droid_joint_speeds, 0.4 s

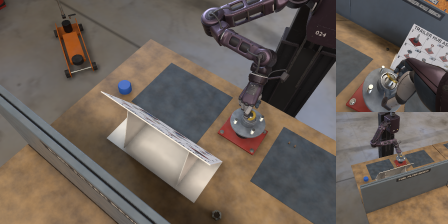R joints 47 60 -59 131 32 -78 88, 461 -165 134, 11 25 -96, 96 -28 4, 30, tips 13 10 91, 13 69 91, 5 37 63, -8 33 55, -18 33 50. Torso joints 737. Base. Camera 1086 -231 974, -50 -22 -84, -40 92 0

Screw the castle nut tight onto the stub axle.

[0.02, 0.01, -0.02, 0.02, 0.00, 0.00, 0.02, 0.63, 0.000, 0.000, 0.000, 0.000, 0.000, 0.000, 0.000, 0.000, 0.000, 0.000, 0.000, 0.000, 0.000, 0.000, 0.000, 0.000, 0.000, 0.000, 0.000]
